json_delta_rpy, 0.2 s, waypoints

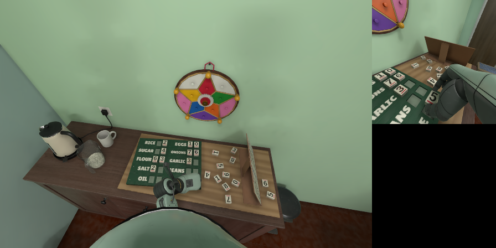R 467 -153 88, 44 -9 -89, -18 -98 1, 21, tips 20 29 148, 20 84 150, 8 54 76, -13 51 67. Base. Head -16 49. Camera 105 -22 968, 63 -19 -75, -28 -96 0

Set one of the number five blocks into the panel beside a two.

{"arm": {"position": {"x": 25.6, "y": 29.4, "z": -1.1}, "rotation": {"roll": 0.2, "pitch": -0.7, "yaw": 16.8}, "grip": 0.05, "thumb": {"thumb_x": 0.6, "thumb_y": 11.5, "thumb_z": -2.3}, "index": {"index_x": 1.3, "index_y": -11.9, "index_z": -2.3}, "middle": {"middle_x": 0.0, "middle_y": -0.5, "middle_z": 0.8}, "ring": {"ring_x": 0.0, "ring_y": 0.0, "ring_z": -0.1}}}
